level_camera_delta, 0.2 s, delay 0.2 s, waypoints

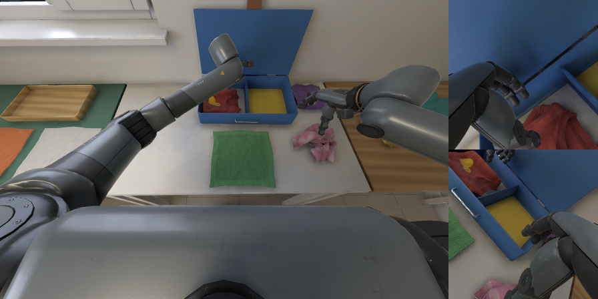R 294 398 324, 0 100 0, -27 0 96, 96, tips 17 -13 122, 29 106 123, 6 107 125, -18 107 121. L 19 459 584, 0 100 4, -5 4 -100, 51, tips 16 -13 124, 27 -80 125, 6 -80 125, -16 -80 121. Base. Head 0 63. Camera 570, 0 89 45, 100 0 0

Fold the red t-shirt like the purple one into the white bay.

R499500500t500500500i500499500m500500500r500500500 L508513507499499500500t501500500i500500499m500500500r500500500 B500500500 E497499
